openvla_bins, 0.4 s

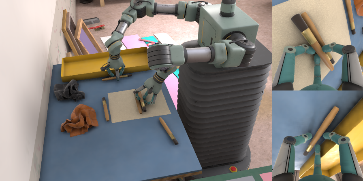R -114 -90 1635, 2 65 76, -22 -74 64, 38, tips 0 -27 147, 24 14 147, -24 14 147. L 30 55 1458, -52 72 46, -84 -32 -45, 18, tips 0 22 133, 12 -8 131, -13 -8 131. Base. Camera 961, -5 -78 -62

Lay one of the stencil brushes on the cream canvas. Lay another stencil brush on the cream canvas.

128 128 128 128 128 128 69 128 128 128 128 128 128 128 128 128 128 129 127 128 128 128 6 128 128 128 128 128 128 128 128 128 128 128 128
